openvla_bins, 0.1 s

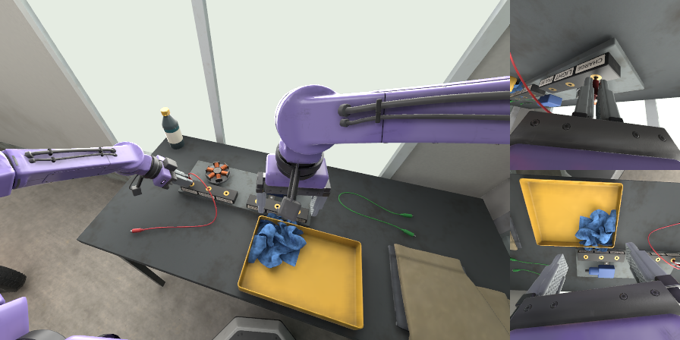R 66 72 426, 0 65 76, -100 -5 4, 94. L -238 38 739, 52 32 79, -46 -67 58, 11. Base. Camera 1372, 0 -65 -76

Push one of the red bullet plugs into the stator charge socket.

128 128 128 128 128 128 255 128 130 130 128 128 128 0 128 128 128
